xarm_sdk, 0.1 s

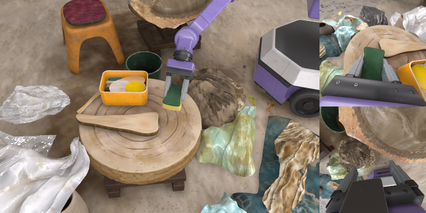R 555 62 465, 0 0 -100, 0 -100 0, 94. L 554 597 341, 1 77 -63, 100 -2 -2, 50. Camera 396 1337 1107, 19 -65 -74, -96 -27 0
right.set_servo_cartesian([554.6, 62.2, 464.6, 180.0, 0.1, 0.1])
right.set_gripper_position(850)
left.set_servo_cartesian([553.7, 596.8, 340.9, -178.4, -50.7, 87.4])
left.set_gripper_position(452)

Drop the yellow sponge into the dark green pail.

right.set_servo_cartesian([554.5, 62.2, 465.0, 180.0, 0.0, 0.1])
left.set_servo_cartesian([556.0, 590.6, 378.4, -177.8, -45.1, 76.4])
left.set_gripper_position(427)
